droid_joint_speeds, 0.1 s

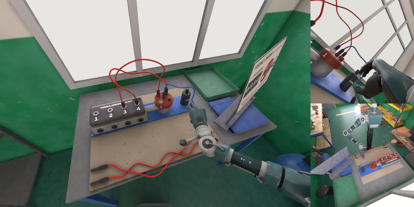R joints 23 60 -63 112 -59 -50 106, 560 -203 145, 81 -3 -59, 58 17 79, 31, tips 15 24 124, 24 70 126, 6 70 125, -10 40 66, -21 39 60. Torso joints 781. Base. Camera 132 -5 681, 67 0 -74, -1 -100 0

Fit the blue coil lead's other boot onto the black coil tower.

[-0.13, -0.04, 0.16, -0.13, 0.19, -0.06, 0.54, 0.68, 0.000, 0.000, 0.000, 0.000, 0.000, 0.000, 0.000, 0.000, 0.000, 0.000, 0.000, 0.000, 0.000, 0.000, 0.000, 0.000, 0.000, 0.000, 0.00]
